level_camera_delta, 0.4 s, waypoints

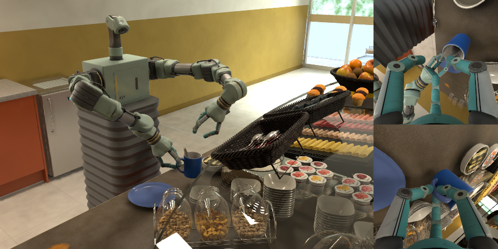R -47 720 1436, 58 81 13, 79 -59 17, 5, tips 0 -14 145, 7 5 146, -7 5 146. L 53 583 1485, -60 79 15, 78 61 -14, 50, tips 0 33 147, 28 -16 147, -28 -17 147. Camera 827, 0 35 94, 100 1 0

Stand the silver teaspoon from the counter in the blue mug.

R501499502500500499511t500522487i478483481m521481481 L505471555500500500499t500499500i500500500m500500500
